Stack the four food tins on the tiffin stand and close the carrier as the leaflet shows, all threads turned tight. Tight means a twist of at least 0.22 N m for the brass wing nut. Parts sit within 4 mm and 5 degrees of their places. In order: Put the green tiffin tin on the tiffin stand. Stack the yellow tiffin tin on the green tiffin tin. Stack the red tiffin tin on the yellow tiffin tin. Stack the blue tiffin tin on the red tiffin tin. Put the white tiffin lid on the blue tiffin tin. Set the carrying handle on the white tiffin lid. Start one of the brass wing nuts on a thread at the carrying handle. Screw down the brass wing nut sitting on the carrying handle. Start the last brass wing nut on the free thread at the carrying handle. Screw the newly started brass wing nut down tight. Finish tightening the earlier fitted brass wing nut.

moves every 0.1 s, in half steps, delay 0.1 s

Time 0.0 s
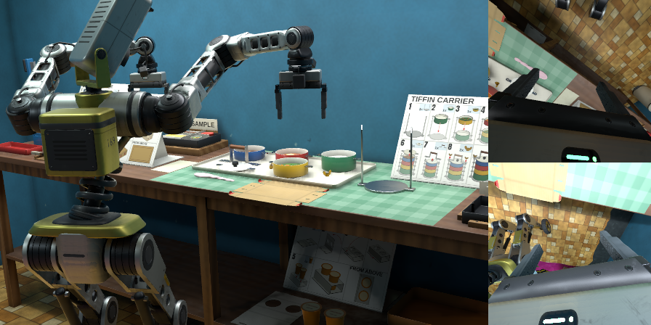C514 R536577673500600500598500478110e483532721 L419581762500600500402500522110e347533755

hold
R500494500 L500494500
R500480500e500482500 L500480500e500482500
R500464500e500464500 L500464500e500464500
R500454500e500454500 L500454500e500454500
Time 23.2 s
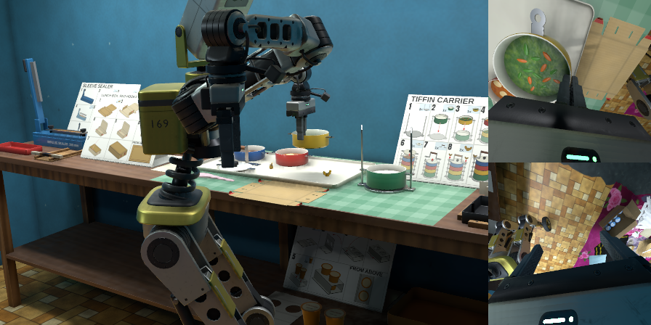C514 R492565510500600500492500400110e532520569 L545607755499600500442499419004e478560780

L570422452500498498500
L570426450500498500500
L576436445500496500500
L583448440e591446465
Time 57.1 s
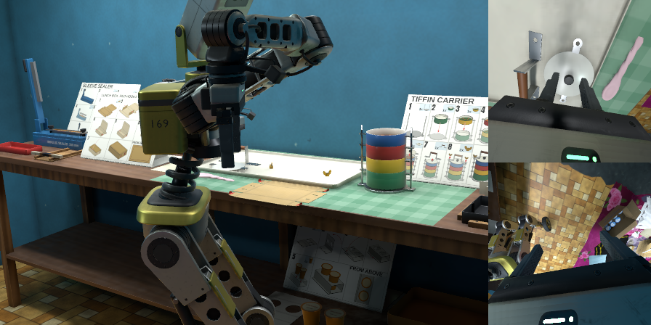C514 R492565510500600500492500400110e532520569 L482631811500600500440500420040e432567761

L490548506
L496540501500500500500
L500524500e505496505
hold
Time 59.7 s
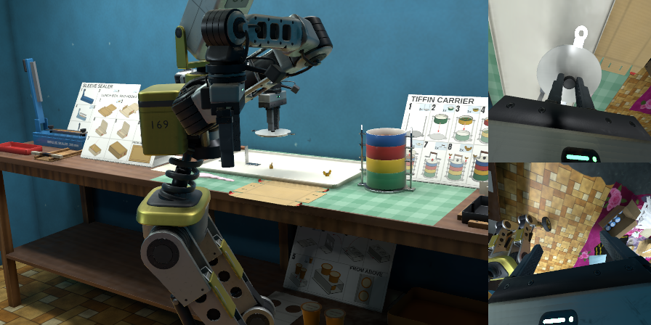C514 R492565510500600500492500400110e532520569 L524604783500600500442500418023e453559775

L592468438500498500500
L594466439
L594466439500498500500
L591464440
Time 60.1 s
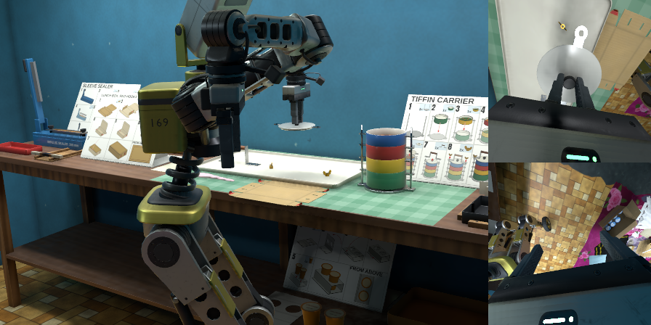C514 R492565510500600500492500400110e532519569 L544597770500600500443500417023e474556780

L592464438
L594466439500498500500
L594470439
L596480438500498498500
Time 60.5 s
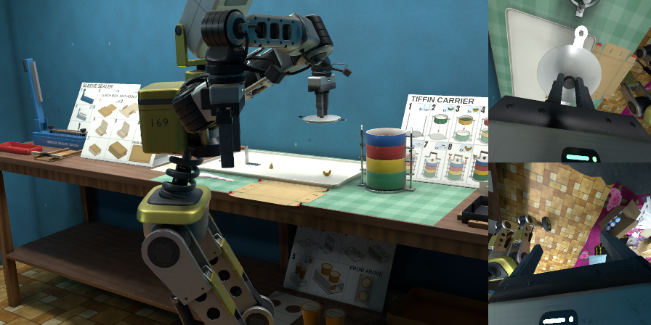C514 R492565510500600500492500400110e532519569 L564589756500600500445500417023e498553778

L596488438500498498500
L596496438500498498500
L598498438500498498500e589484442
L596500438500498498500
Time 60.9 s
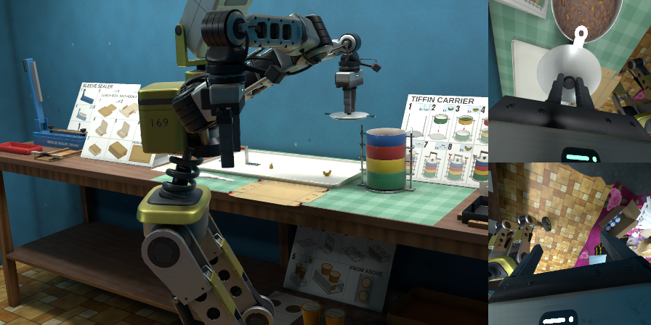C514 R492565510500600500492500400110e532519569 L584586742500600500446500416023e520551769

L594500439
L579510450
L561520464500498498500
L533526482
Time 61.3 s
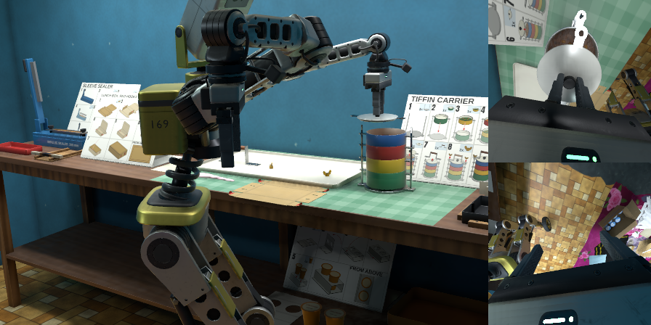C514 R492565510500600500492500400110e532520569 L605588728500600500447500415023e539548750

L512526495
L501516502
L499506504
hold
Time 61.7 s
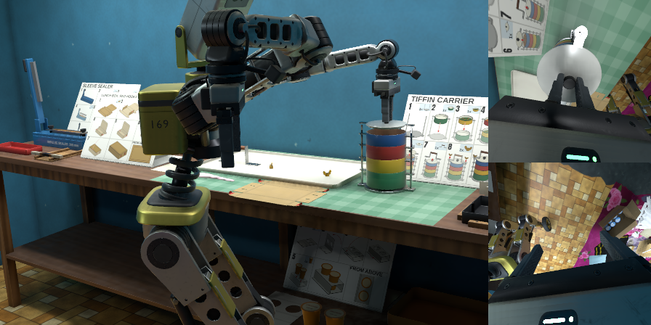C514 R492565510500600500492500400110e532520569 L608592727501600500448500415023e540549750

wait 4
L500502500
L500504500
L500506500
L500508500
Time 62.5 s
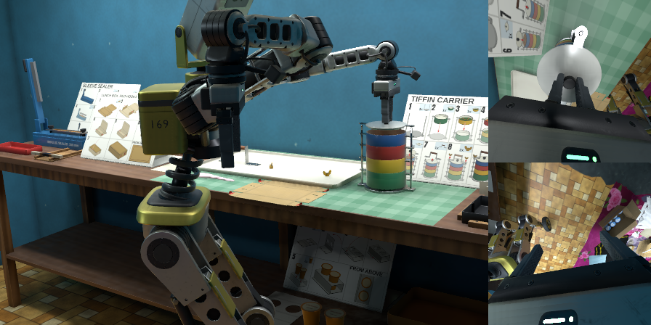C514 R492565510500600500492500400110e532520569 L608593727501600500448500415023e540550750

L500512500
L500512500
L500512500
L500512500
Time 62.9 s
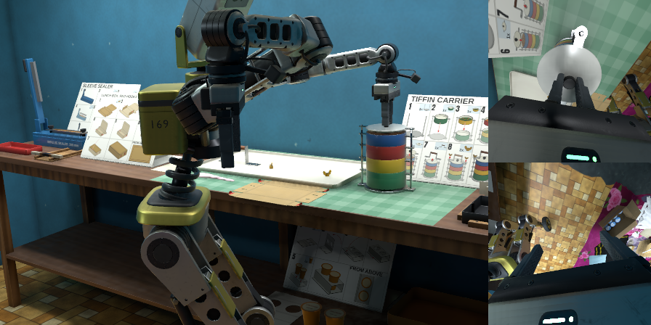C514 R492565510500600500492500400110e532520569 L608595727501600500448500415023e540551750

L500514500
L500514500
hold
L500504500
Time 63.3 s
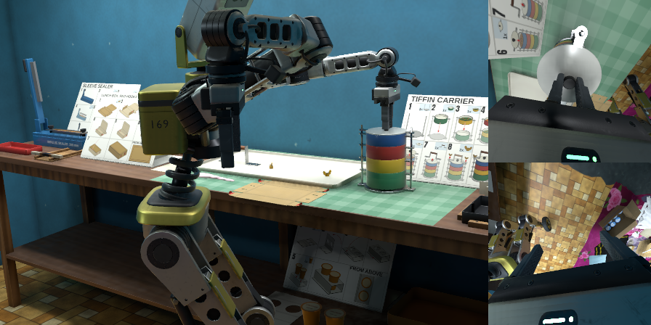C514 R492565510500600500492500400110e532520569 L608598727501600500448500415023e540552750

hold
hold
L500504500500500502517
hold
hold
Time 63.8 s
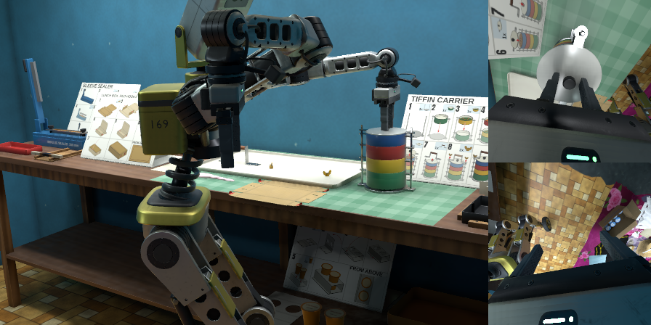C514 R492565510500600500492500400110e532520569 L608598727500600500448500415040e540552750

hold
L500488502
L497466503
L479454517
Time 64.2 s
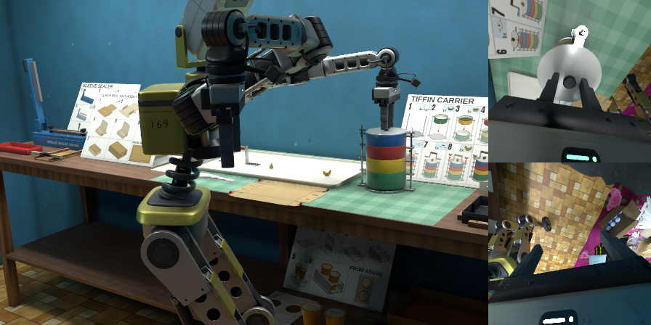C514 R492565510500600500492500400110e532520569 L608596727500600500448500415040e540552750

L447460547500502500500
L420476571
L407492582500502500500
L403504583
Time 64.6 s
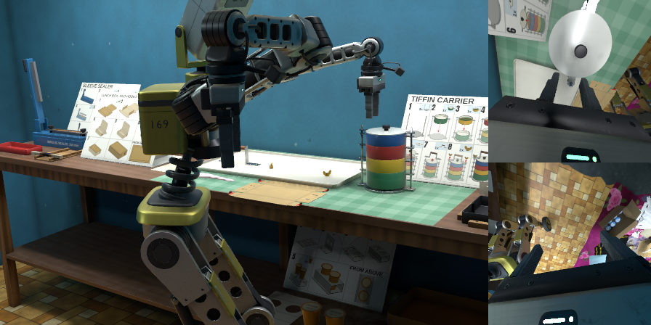C514 R492565510500600500492500400110e532520569 L595589738501600500447500415040e531550760

L402514585500502502500
L402520585500502502500
L403526583500502502500
L405528583500502502496
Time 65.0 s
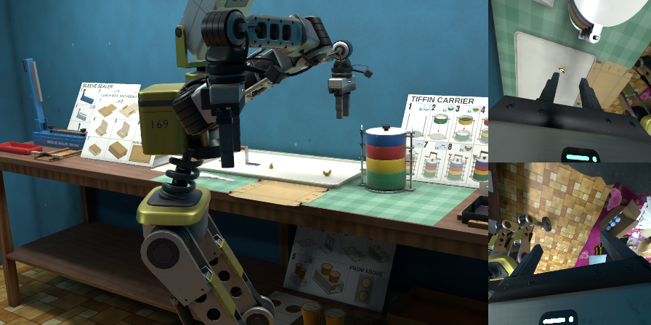C514 R492565510500600500492500400110e532520569 L575592756501600500446500416040e510553774

L405530583500502502500
L405532581500502500500
L405532581500502500500
Re500498500 L405530581500502500500e402508498
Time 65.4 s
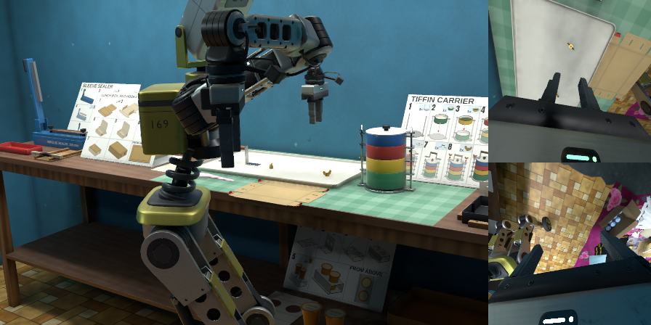C514 R492565510500600500492500400110e532520569 L555599774501600500444500417036e486555780

L405530581
L407532582500502500500
L405532583
L405530583500502502500e435504482
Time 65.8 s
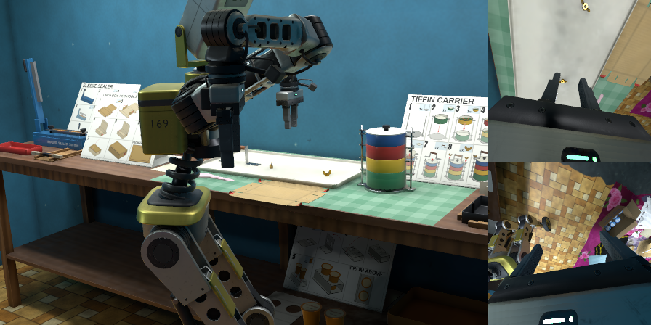C514 R492565510500600500492500400110e532520569 L535606792501600500443500418036e466556778

L405530581e441508479
L407530582500502500500e451508482
L407532582e461502484
L407532582502502500500e470506486
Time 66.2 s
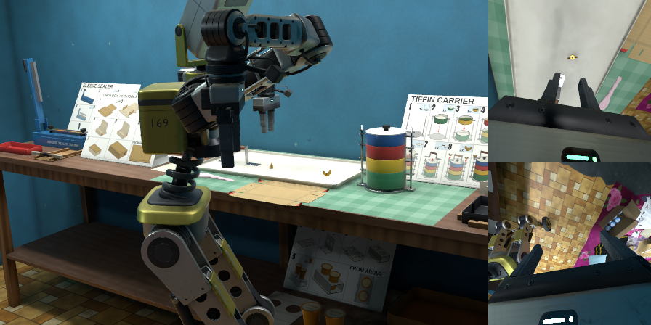C514 R492565510500600500492500400110e532519569 L514612810500600499442500419036e453557775

L410528580e482508491
L418526572500502500500
L429524561500502500500
L449518547
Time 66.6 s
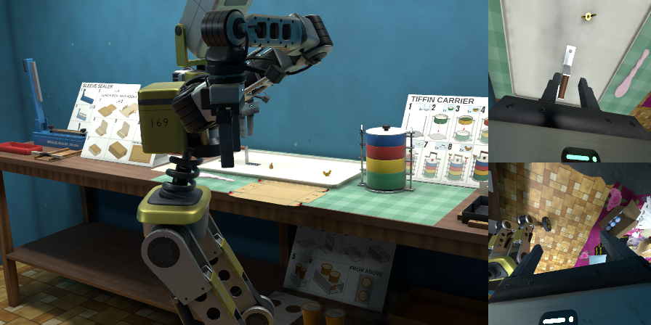C514 R492565510500600500492500400110e532519569 L496618827500600499441499419036e449558773

L466512531502502500500
L481506518
hold
hold
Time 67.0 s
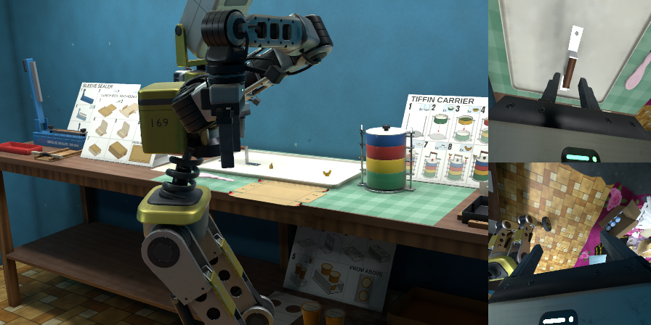C514 R492565510500600500492500400110e532519569 L489621833500600500440500420036e449559773

hold
hold
hold
L500520500
L500542500500498500500
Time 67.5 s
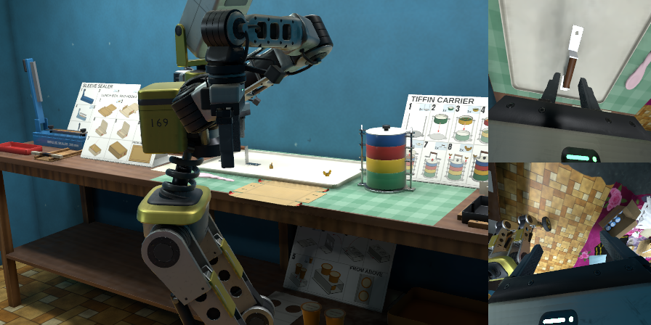C514 R492565510500600500492500400110e532519569 L489621833500600500440500420036e449559773

L502550500e506520501
L502544500e504520499
L500526500
L500508500
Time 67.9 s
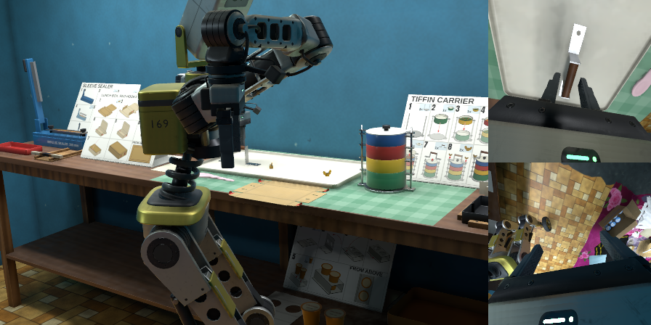C514 R492565510500600500492500400110e532520569 L489630833500600500441500419036e450562773

hold
L500498498500500500464
hold
L500500500
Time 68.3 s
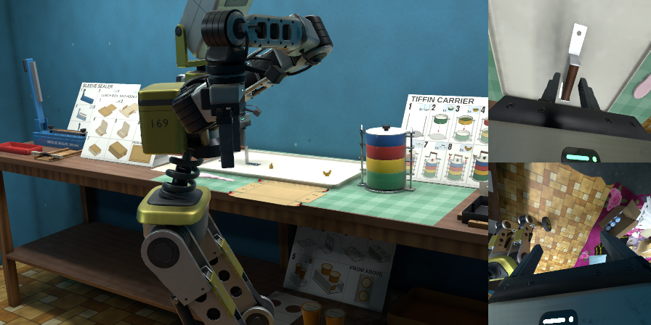C514 R492565510500600500492500400110e532519569 L489631833500600500441500419031e450563773

hold
hold
hold
L502478500
L508458494
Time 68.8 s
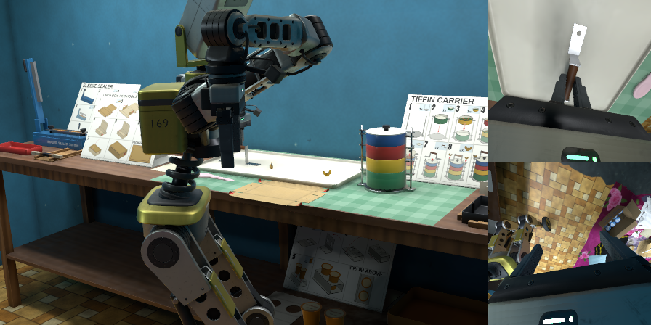C514 R492565510500600500492500400110e532519569 L489631832500600500441500419015e450562773

L530446472
L553444452
L571446437500498500500e496490499
L579452433e505492503
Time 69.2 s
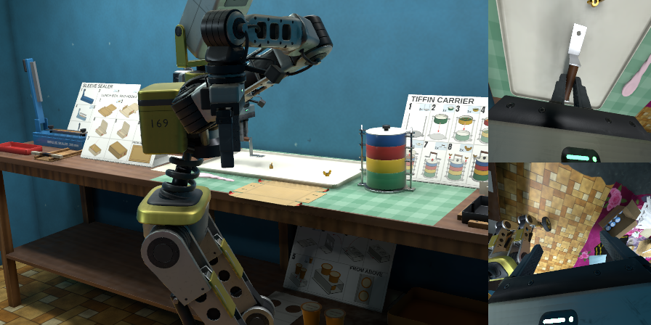C514 R492565510500600500492500400110e532519569 L495621827500600500441500419015e448558773

L581454432e516496508
L582456430498498500500
L582456430
L580456429
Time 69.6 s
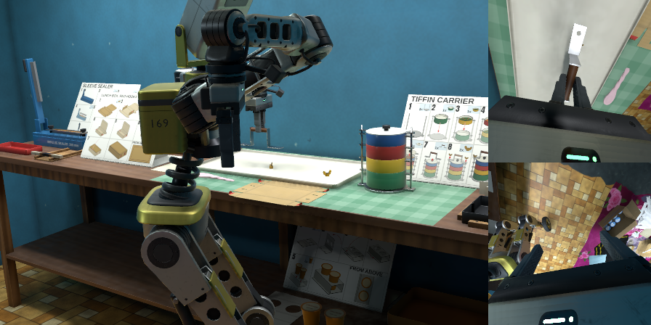C514 R492565510500600500492500400110e532519569 L515609810500600500442500418015e453556775

L580454429500498500500
L580456429e555500518
L580456429498498500500e564504518
L582454430
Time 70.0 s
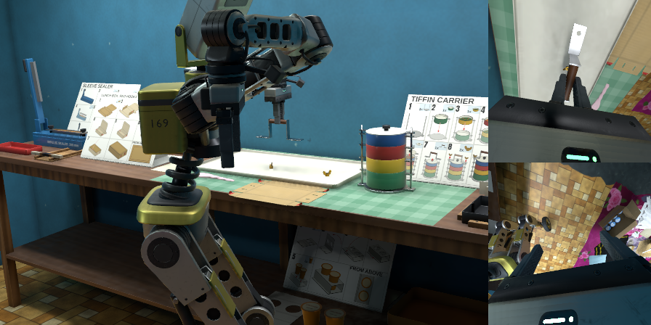C514 R492565510500600500492500400110e532520569 L529601797500600501443501418015e460555777

L581454432
L579456431500498500500
L580456429
L580456429
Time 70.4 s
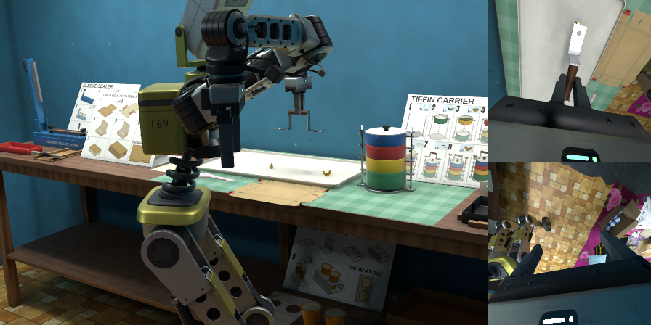C514 R492565510500600500492500400110e532520569 L549590780501600500445500417015e481554780

L582456430500498500500
L582456430
L582460430500498500500
L582466428
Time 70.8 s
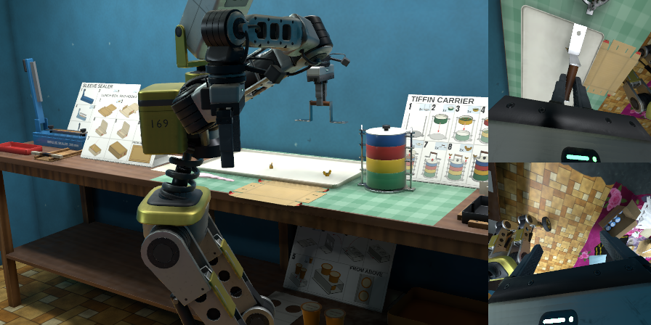C514 R492565510500600500492500400110e532520569 L564582766500600500446500416015e498553778

L584476426e592480461
L584486426500498498500
L587492425
L587498425500498500500e583474440
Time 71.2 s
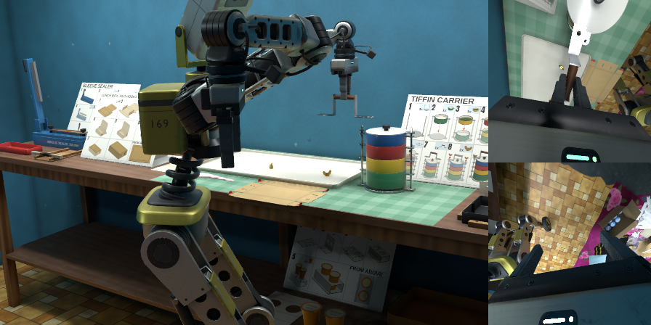C514 R492565510500600500492500400110e532520569 L582576750500600500446500416015e518550770

L587500425500498500500e579472433
L582498428
L569508439499498498500
L555516454
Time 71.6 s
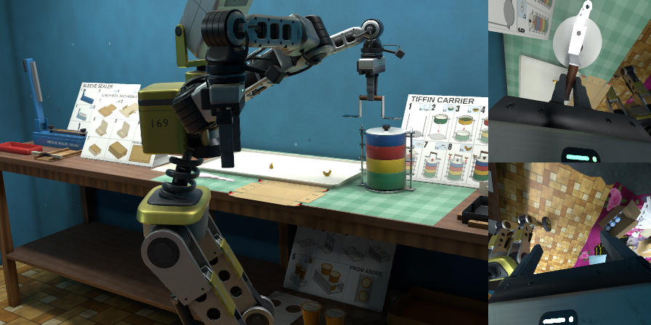C514 R492565510500600500492500400110e532519569 L600576734500600499448499415015e535545755

L533522475
L513524491500500498500
L500516500
hold
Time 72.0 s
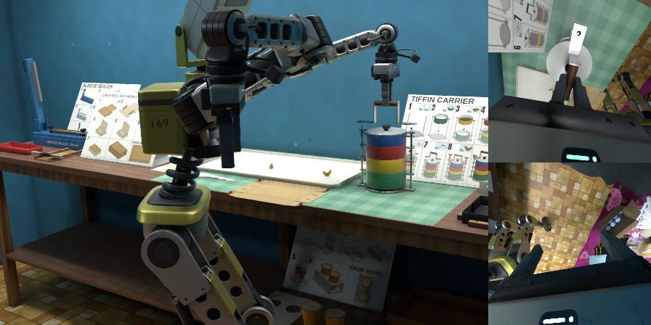C514 R492565510500600500492500400110e532519569 L608580727501600499448500414015e541546748

hold
hold
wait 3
L502502500
L502504500
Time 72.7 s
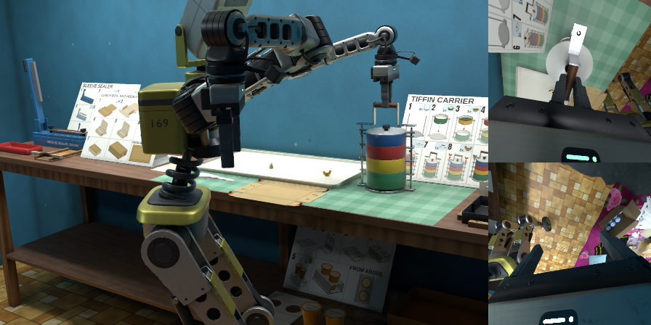C514 R492565510500600500492500400110e532519569 L607581727501600499448500414015e541546749

L500508498502502500500
L500510498
L500512500500500500500
L500512500
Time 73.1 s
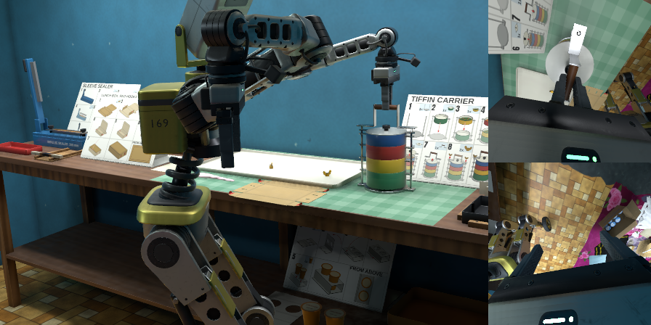C514 R492565510500600500492500400110e532519569 L608583727501600500448500415015e541547748

L500516500
L500518500
L500512502
hold
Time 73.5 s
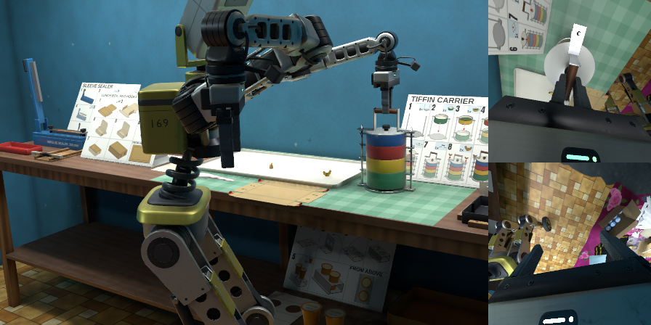C514 R492565510500600500492500400110e532519569 L608586727501600499448500415015e541548749

hold
L500508502500500500521
hold
L500506500
hold
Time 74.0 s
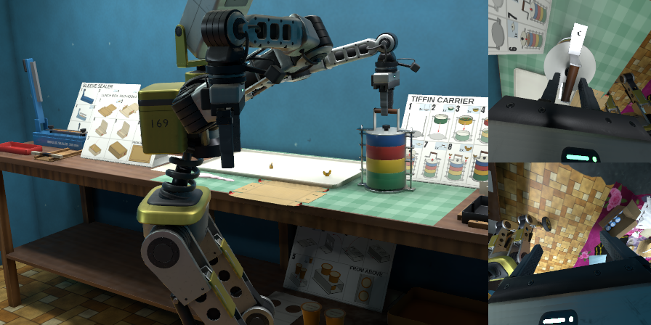C514 R492565510500600500492500400110e532519569 L608587727501600499448500415036e540548749

L500494500
L498478501
L492458506501496502500
L468450529501478502500
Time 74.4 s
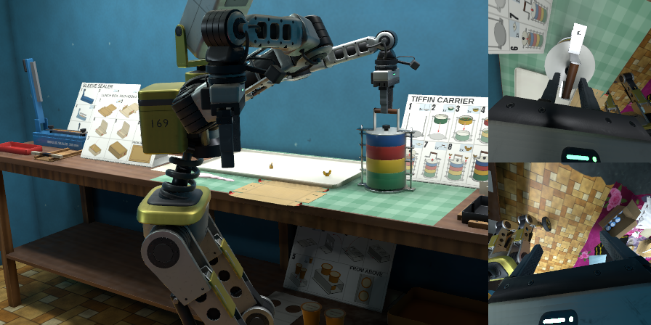C514 R492565510500600500492500400110e532519569 L607584728501600500448500414036e540548749

L443456556500460500500e451482554
L421480575500448500500e428490575
L414510579500444502500e415508578
L422550571500448502500
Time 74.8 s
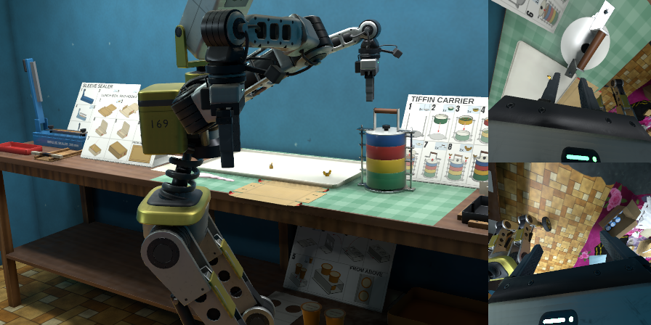C514 R492565510500600500492500400110e532520569 L592577742501600500482500402036e527545763

L435582560500456502492
L446600550500464502500
L451606546500468500500
L454608544500468500500
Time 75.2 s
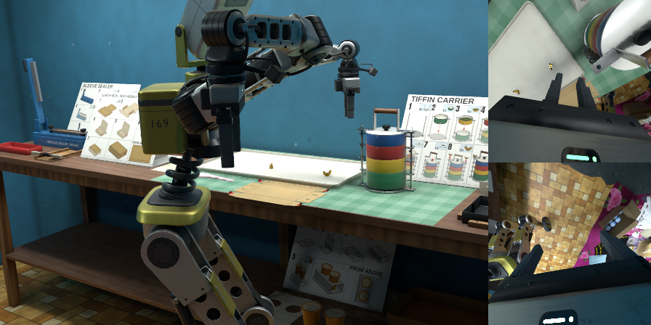C514 R492565510500600500492500400110e532520569 L581594753500600500508500400028e515551772

L454608544500470500500
L454606542500470500500
L457602539500472500500
L465588532500476500500
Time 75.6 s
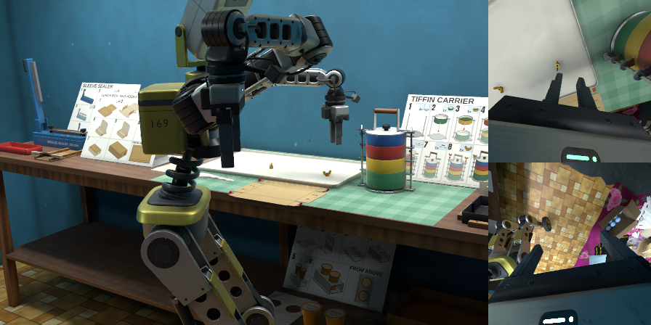C514 R492565510500600500492500400110e532520569 L571618762500600500530500405028e502556777

L471570526500482500500
L479548519500486500500
L486530513500492500500
L494514507500496500500
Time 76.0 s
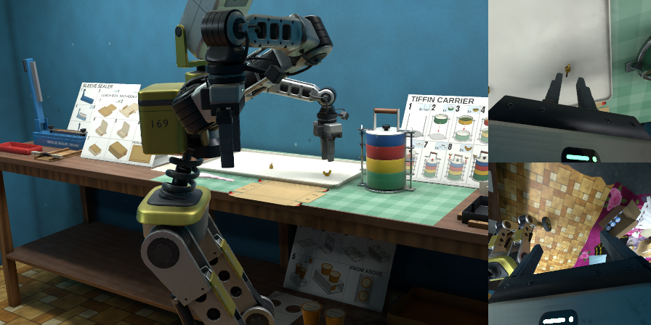C514 R492565510500600500492500400110e532520569 L566632767500600500542500409028e497558778

hold
hold
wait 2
L502514499
L502528499
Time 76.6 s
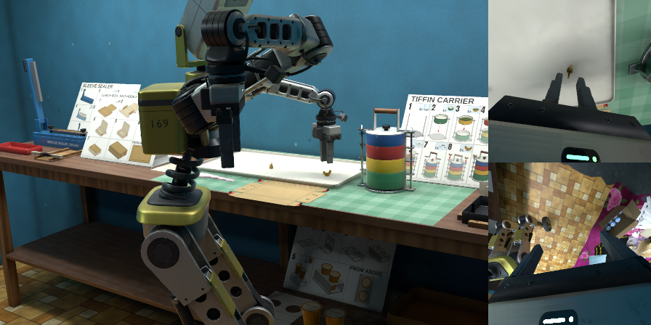C514 R492565510500600500492500400110e532520569 L565632768500600500543500410028e497558778

L500538500500502500500
L500540500
L500536500
L500530500
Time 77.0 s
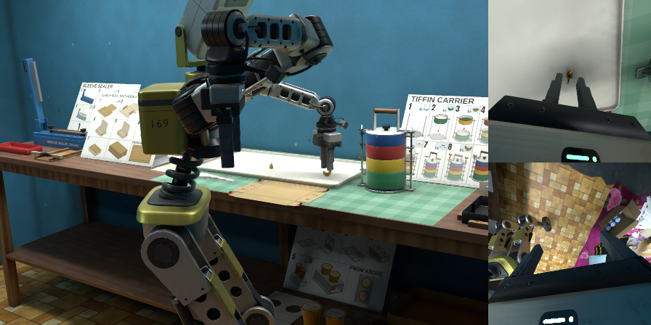C514 R492565510500600500492500400110e532520569 L566640767500600500542500409028e499559778

L500518500
hold
hold
L500500500500500500472
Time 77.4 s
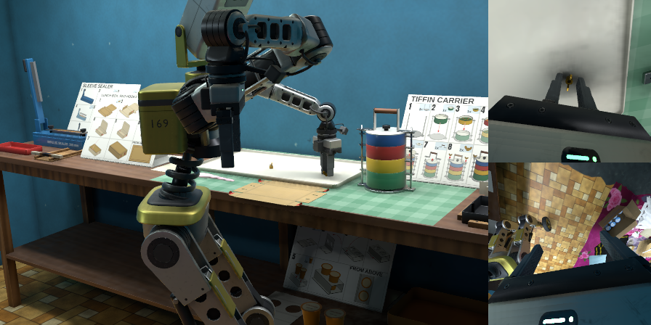C514 R492565510500600500492500400110e532520569 L566644767500600500542500409028e500560777

hold
hold
hold
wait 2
L500478498
